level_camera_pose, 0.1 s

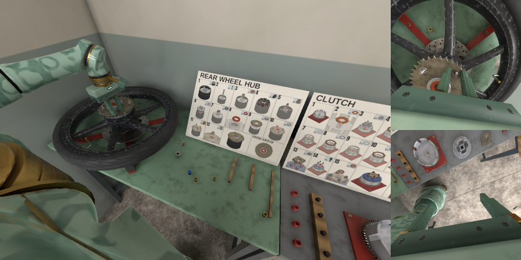R 522 189 -166, 0 100 1, 82 1 -57, 110. L -323 368 484, 0 100 0, -51 0 -86, 24. Base. Head 35 45. Camera 531, 0 71 71, 100 0 0
R631547208500600501582501443110 L419592371500600500449500414024 B500500500 E500500

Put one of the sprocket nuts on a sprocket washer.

L419590371500600500449500414031 E499500
